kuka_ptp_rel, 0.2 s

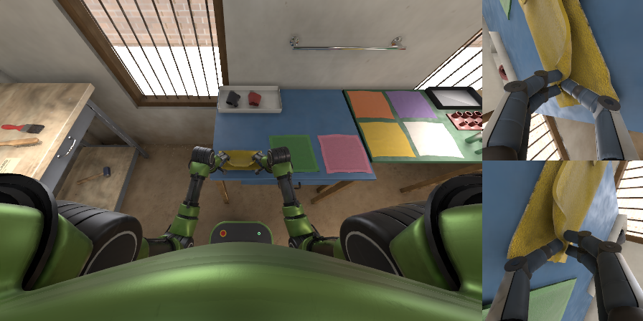R joints -12 -8 112 2 -98 -27, 493 -82 800, 57 45 -69, 52 45 73, 0, tips 0 -8 143, 12 10 145, -12 9 145. L joints -12 -8 112 2 -98 -27, 495 84 800, 57 -45 -69, -52 45 -73, 0, tips 0 7 142, 12 -9 145, -12 -8 144. Torso joints 589. Base. Head 0 63. Camera 95 0 1575, 45 0 -89, 0 -100 0

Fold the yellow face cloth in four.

R: PTP_REL {A1 -0.13, A2 0.04, A3 -1.01, A4 -0.53, A5 1.28, A6 -0.51}
R: GRIP(0.0)
L: PTP_REL {A1 -0.28, A2 -0.01, A3 -0.96, A4 -0.60, A5 1.30, A6 0.12}
